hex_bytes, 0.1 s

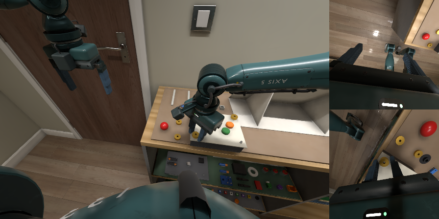R 108 365 259, 0 100 -1, -60 0 80, 31. L -226 220 324, 0 100 0, 99 0 -16, 110. Base. Camera 437, 0 69 72, 100 0 0

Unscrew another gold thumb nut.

8018008008047F494EB71800800800800800800000800800800
